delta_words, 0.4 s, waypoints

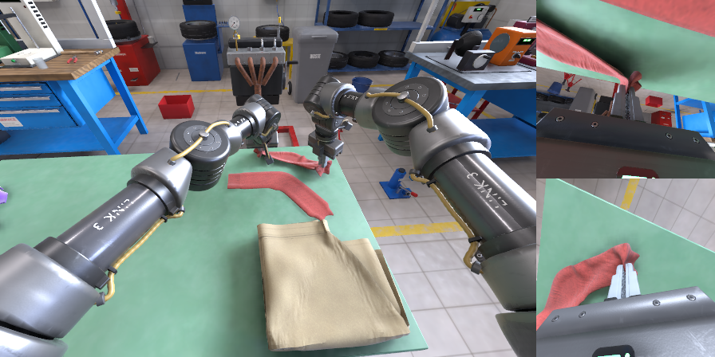R 202 495 576, 13 98 11, 64 0 -77, 3. L -26 493 668, -4 80 60, -100 0 -7, 3. Base. Head 0 45. Camera 1348, 0 71 71, 100 0 0

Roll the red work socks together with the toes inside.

R left 4 up 33 near 10 close 1 L left 3 up 33 near 11 tipaway 0 close 3 B500500500
